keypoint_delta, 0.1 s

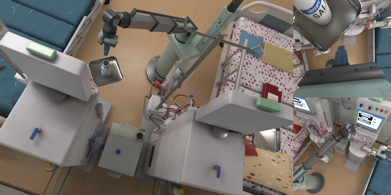R -42 1053 599, -9 94 -33, -96 0 27, 0. Camera 1889, 17 94 31, 98 -18 0

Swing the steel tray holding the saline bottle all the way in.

R507500486
